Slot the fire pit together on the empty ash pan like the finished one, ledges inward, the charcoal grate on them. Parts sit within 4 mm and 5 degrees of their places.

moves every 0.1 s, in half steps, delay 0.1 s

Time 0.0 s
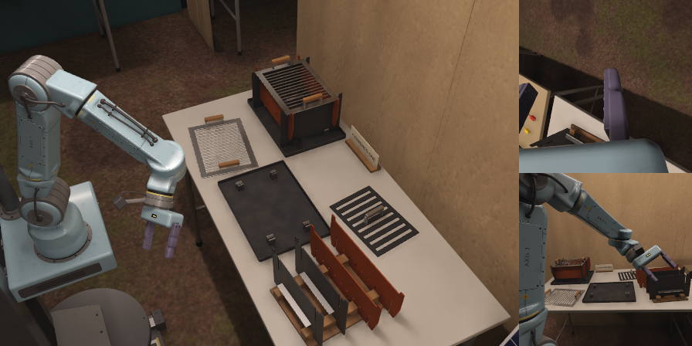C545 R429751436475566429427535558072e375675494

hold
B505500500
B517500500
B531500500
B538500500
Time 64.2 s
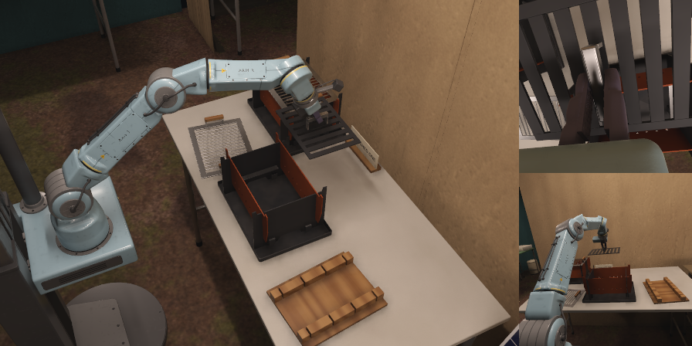C545 R536753548540590516538499407012e434707530

R417522459
R419540453
R427554448
R437560448500498500500
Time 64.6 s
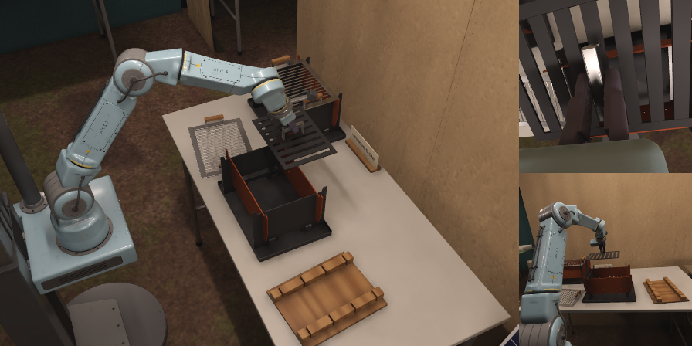C545 R518758540540590516539499408012e418692528

R449562447
R459558450
R472542464
R483524479
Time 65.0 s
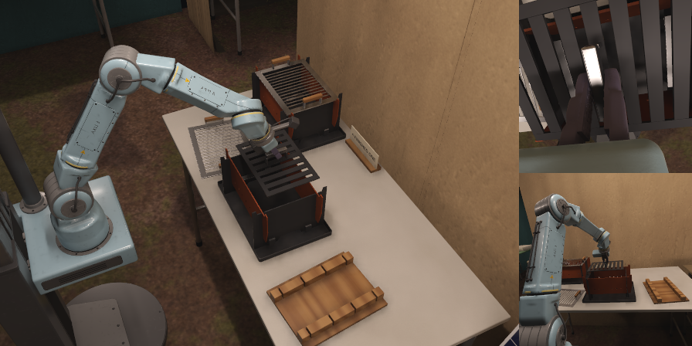C545 R506773528540590516540499408012e414688522

R491508490
hold
hold
R498504500502500502500e508502492
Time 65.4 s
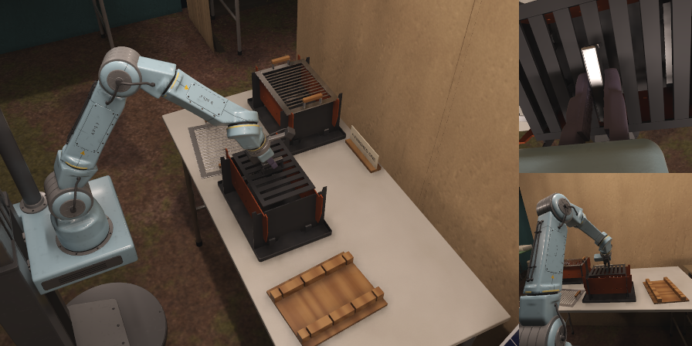C545 R504776526540590516540499408012e414688521

R498516500e512506491
R498522500e512508495
R496522500e512508499
R498526500500500502500e516510501
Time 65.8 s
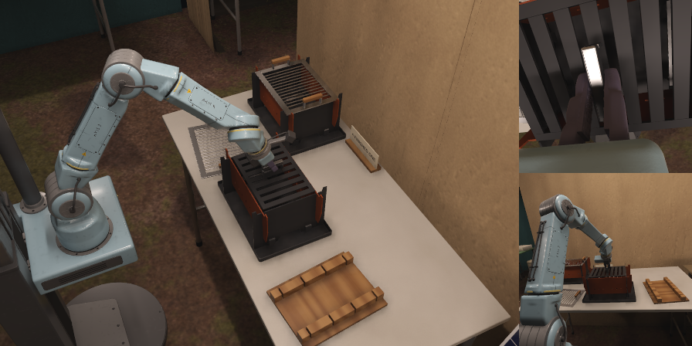C545 R504780526539590517540500408012e416689520

R500532500500500504500e522514501
R500540502498500504500e524518503
R498542498498500504500
R498544500498500504500
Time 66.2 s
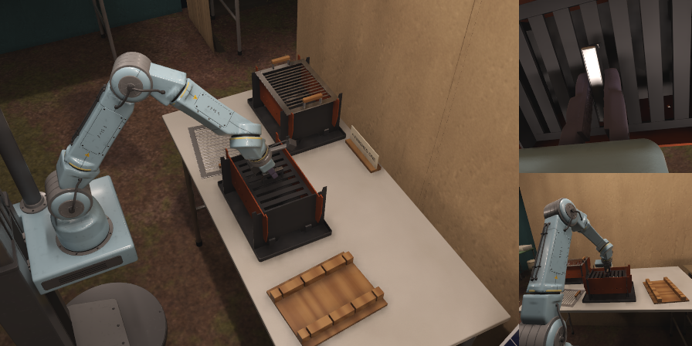C545 R505788526537591516540500408012e420692520

R500542500498500504500
R498538500498500504500
R498532498
R498522500500500502500
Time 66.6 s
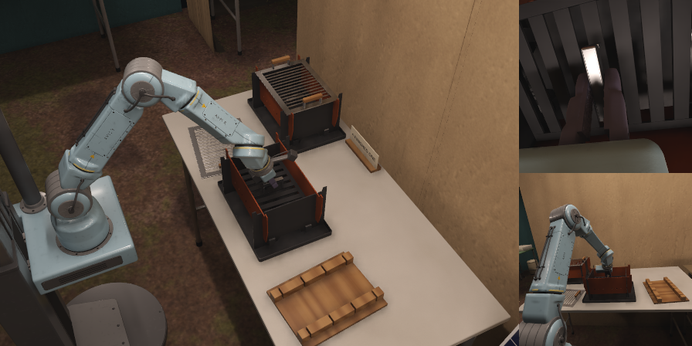C545 R505799526534593514540500408012e427697521

R498518500
R496512498
R494510496
hold
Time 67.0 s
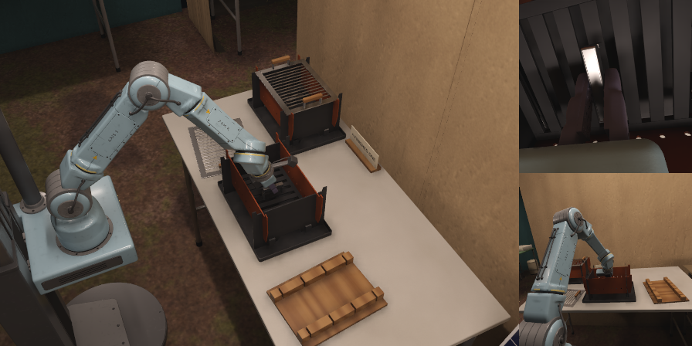C545 R504803526534593514540500408012e428699521

hold
hold
R500494500500500500500
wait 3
R500500500500500500526
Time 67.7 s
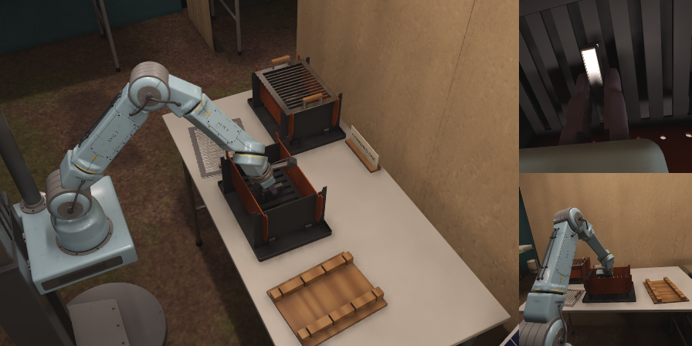C545 R504804526534593514540500408012e429699521

hold
hold
hold
hold
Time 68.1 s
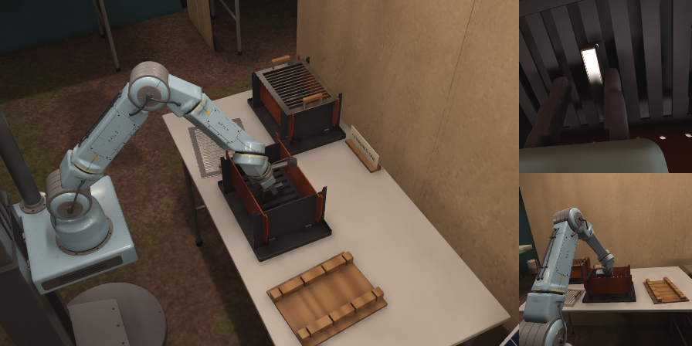C545 R504804526534593514540500408038e429699521

hold
R498496498
R498486496
R498468494
R494446492
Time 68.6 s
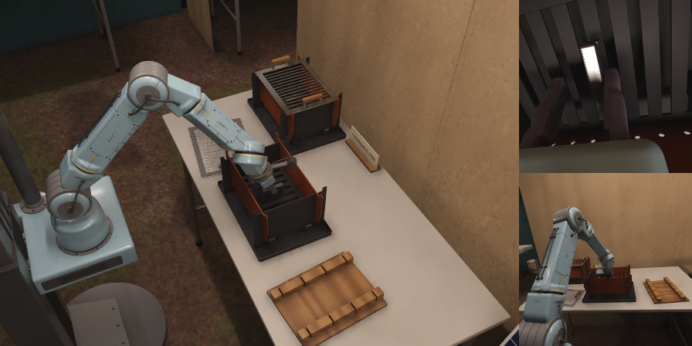C545 R504802525534593514540500408038e428698521

R490424493
R488412497
R485416513500500502500
R471432546
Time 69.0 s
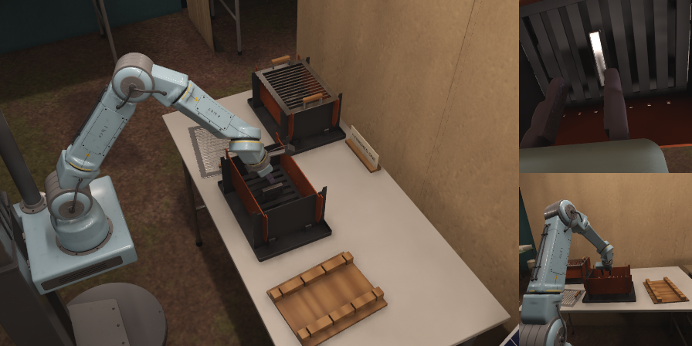C545 R502787524534593514540500408038e419691521

R458452577
R450474595
R450496595
R450512595500502502500
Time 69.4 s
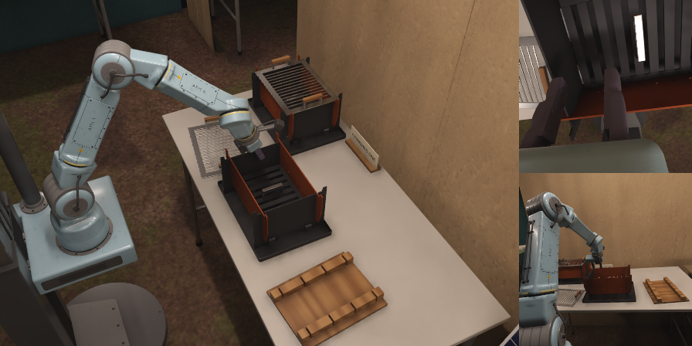C545 R494777539533593515540500408038e407686528

R448522597500506502500
R448530595498508502500
R449536591498508504500
R451544591498508504500
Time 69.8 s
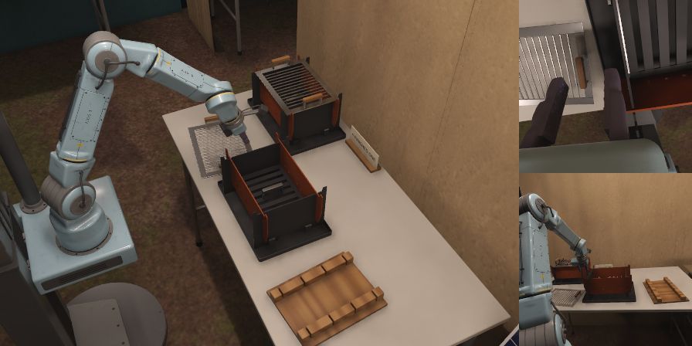C545 R483781559533594513536500407038e400687539

R453552587498508504500
R455560583498508504500
R458566577498508504500
R460574572500508502500
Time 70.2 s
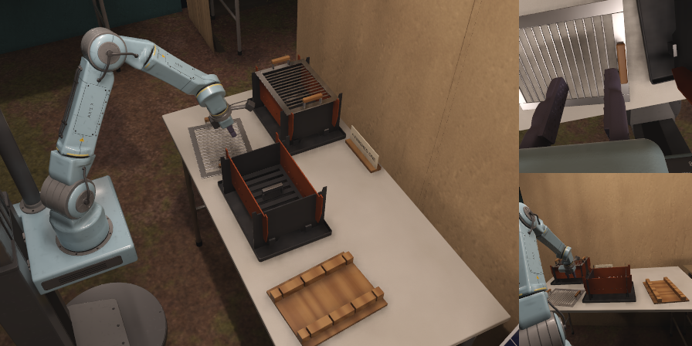C545 R472792578531595509530500405038e396693554

R464580564500508502500
R469586554
R477580543500502502500
R485560525
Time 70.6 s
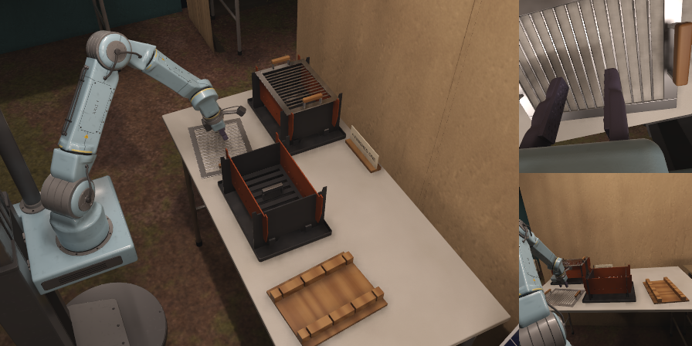C545 R464811593529595507525499403038e395706570

R493538514
R498516504
hold
R500498500
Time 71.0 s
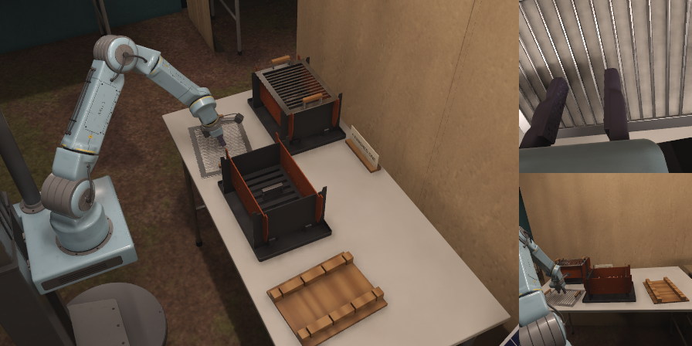C545 R463818596529595507525500403038e397709572

hold
R500504500
R502514498500500498500
R502522500
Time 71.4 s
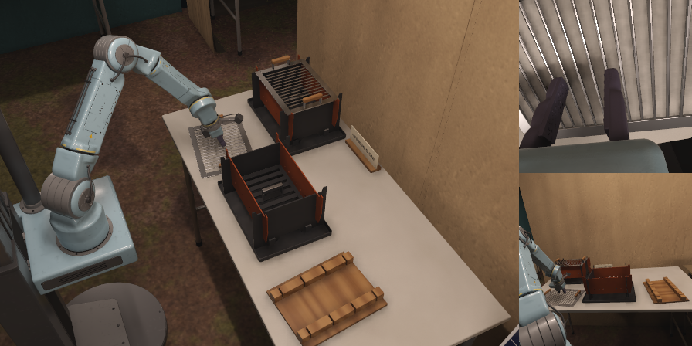C545 R463819596529595507525500403038e397709572

R502526500
R502522500
R500518500
R500512500
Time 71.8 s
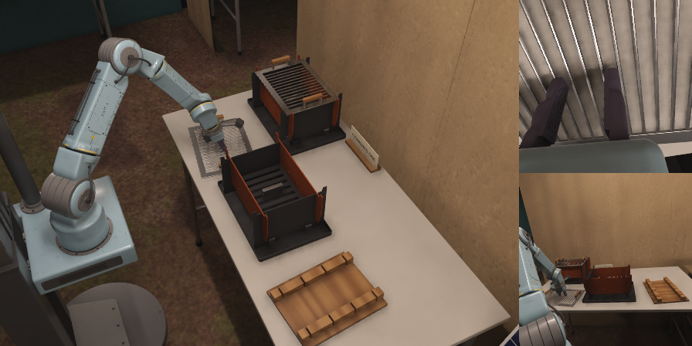C545 R463824596530595507525500403038e399711574

R500508500
hold
hold
R500502500500498500462
hold
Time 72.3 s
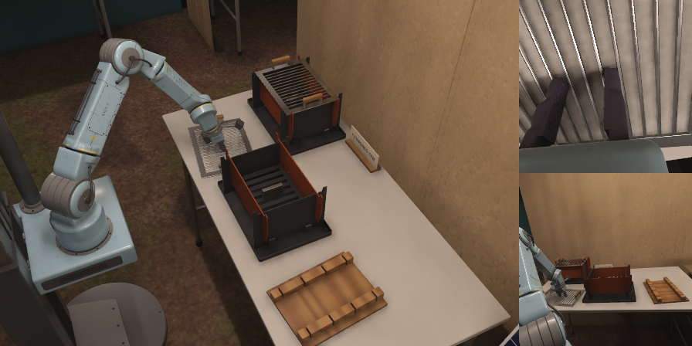C545 R463824596530595507525500403038e400712574

hold
hold
R500498500
R500486500
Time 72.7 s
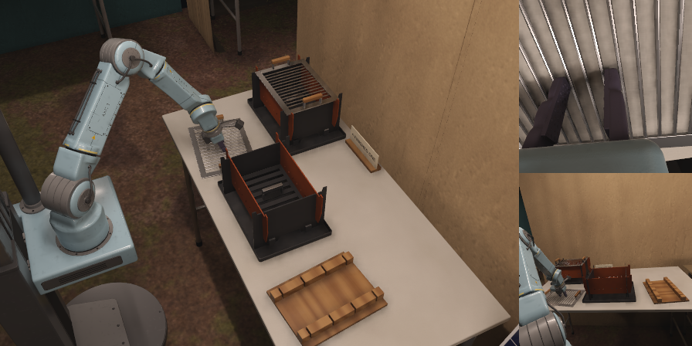C545 R463824596530595508526500403036e400712574

R500468500
R500446500
R500424498
R502406494
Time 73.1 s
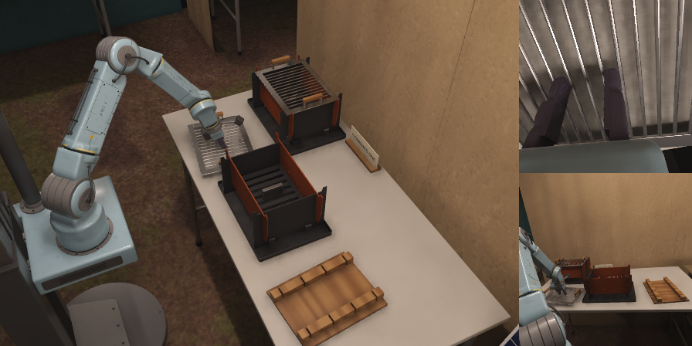C545 R463817596530595507526499403036e395707572

R504396492
R507394486
R511390479
R514394473500498500500e483454449
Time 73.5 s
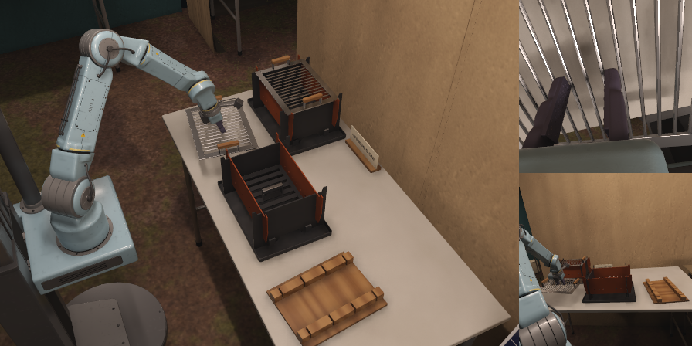C545 R464798594530595507526499403036e389699567

R518398467500496500500
R525400456502496500500
R529408448502496500500
R536424438500496500500
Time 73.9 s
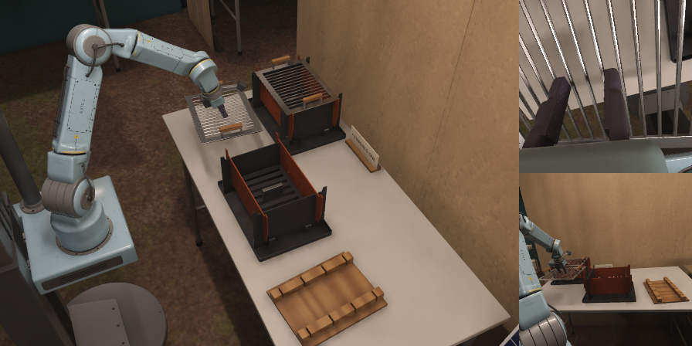C545 R468777587530595508528500404024e386690555

R533450444498496500500
R518476469
hold
hold
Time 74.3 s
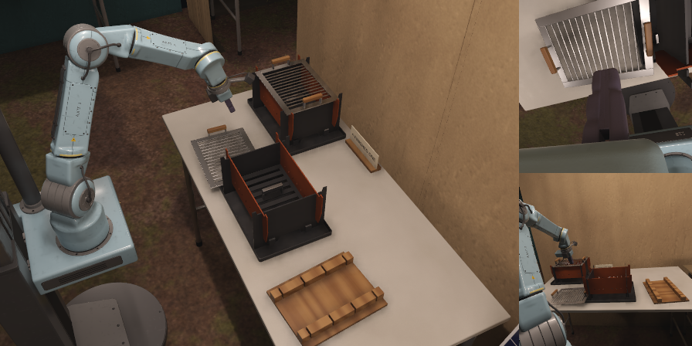C545 R474765576529595509530499405000e387686547

R500500500
R498508502500500500538
R492526506
R487552513
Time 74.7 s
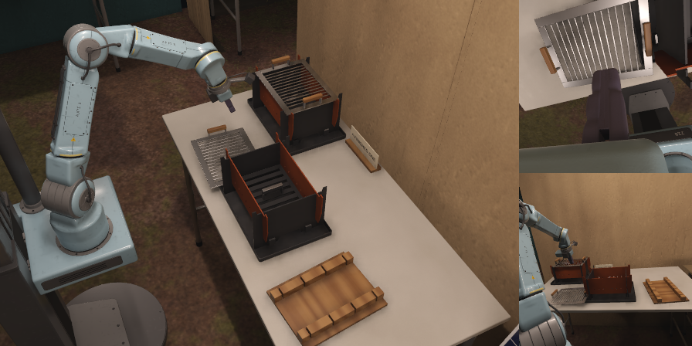C545 R474765576529595509530499405000e387686547

R485576517
R485594517
R487604513
R489606511500498500500
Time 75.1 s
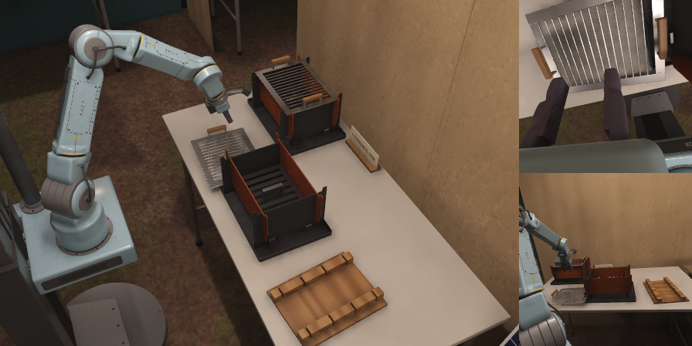C545 R471780579529595509530499405038e389690553

R490612509
R494608506500498500500
R496600502502498500500
R498584502
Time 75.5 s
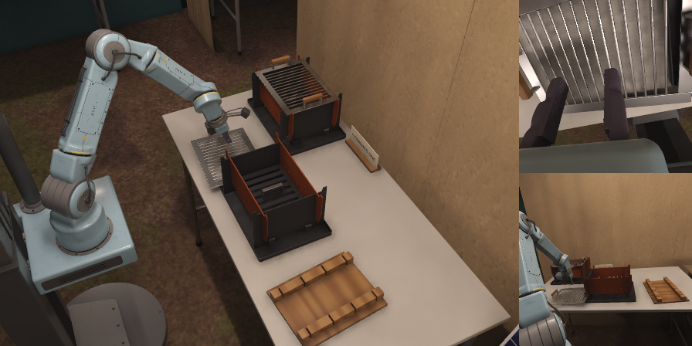C545 R469804581529595509532499405038e397698561

R500562500
R500534502
R500512500
hold
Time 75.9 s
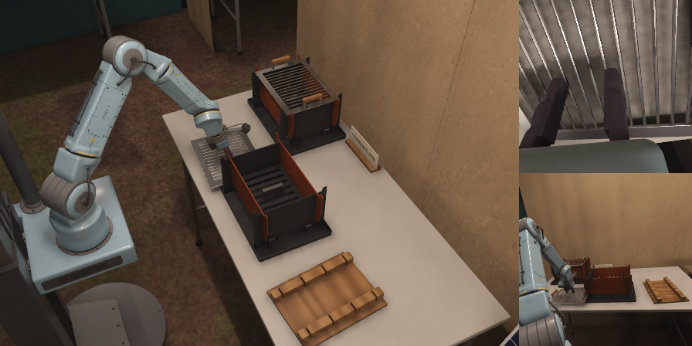C545 R469818581529595509532500405038e406704563

hold
hold
R500502500496498498500
R502506498490498495500
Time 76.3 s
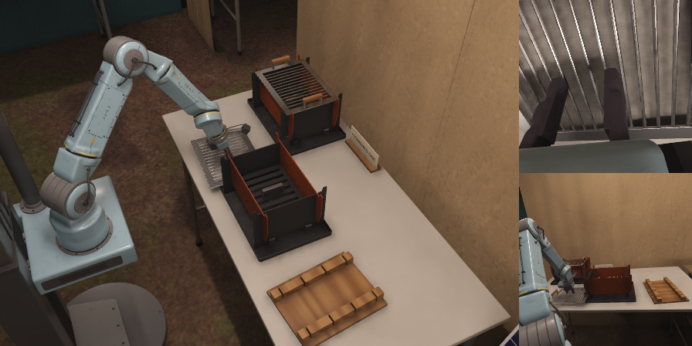C545 R469818581529595510532500405038e406704562

R502510500488498495500
R502510500492500496500
R500510498
R500512498
